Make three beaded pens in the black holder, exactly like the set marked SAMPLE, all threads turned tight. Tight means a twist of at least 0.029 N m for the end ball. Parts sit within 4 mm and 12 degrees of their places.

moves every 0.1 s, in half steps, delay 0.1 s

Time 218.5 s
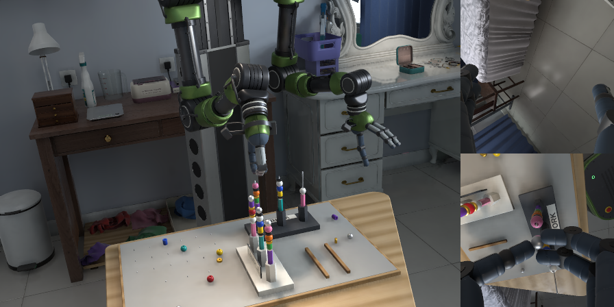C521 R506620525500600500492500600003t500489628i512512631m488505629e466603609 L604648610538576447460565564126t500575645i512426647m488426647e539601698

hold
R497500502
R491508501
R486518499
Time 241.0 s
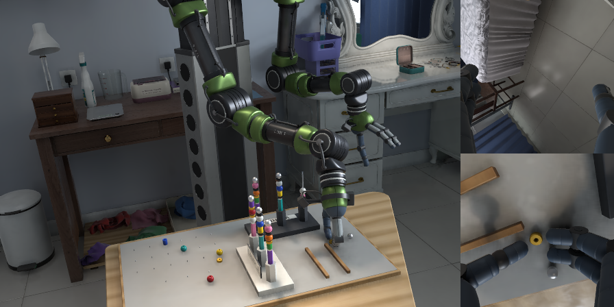C521 R548662508500600500503500600015t500484629i512516631m488515630e490594587 L604648610538576447460565564126t500575645i512426647m488426647e539601698

Rt500505500i500495500m500495500
Rt500505500i500495500m500495500
Rt500505500i500495500m500495500
Rt500499500i500500499m500495500
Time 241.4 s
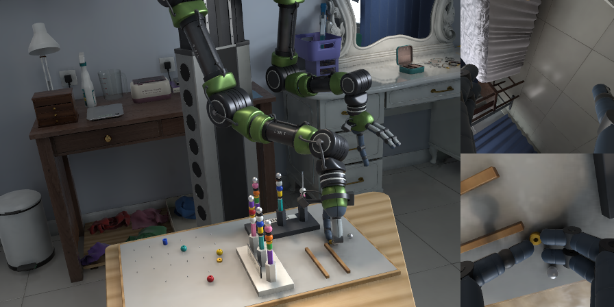C521 R548662508500600500503500600004t500489630i512511631m488510631e490594587 L604648610538576447460565564126t500575645i512426647m488426647e539601698

Rt500499500i500500499m500495500
Rt500502499i500498499m500500499
Rt500505498i500496499m500500499
hold
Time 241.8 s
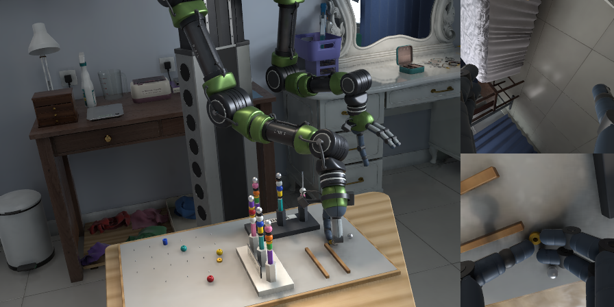C521 R548662508500600500503500600002t500489629i512511631m488506630e490594587 L604648610538576447460565564126t500575645i512426647m488426647e539601698

R498496501
R498488501i500495497
R498486501
R499486503i500494497
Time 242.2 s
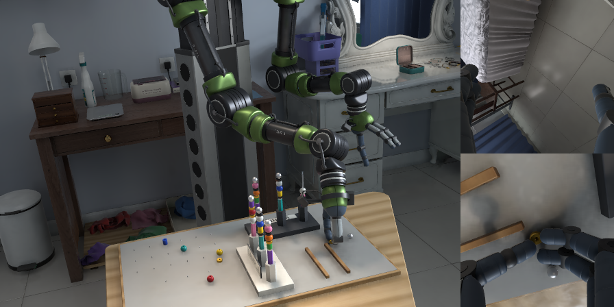C521 R548661508500600500503500600002t500490629i512511631m488506630e489594588 L604648610538576447460565564126t500575645i512426647m488426647e539601698

R499492503
hold
hold
hold
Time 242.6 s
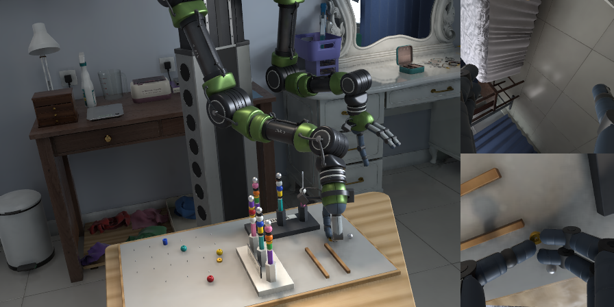C521 R548660508500600500503500600002t500490629i512511631m488506630e489594588 L604648610538576447460565564126t500575645i512426647m488426647e539601698

R498482504
R495462508
R490432518
R483406531500498500500
R478386541
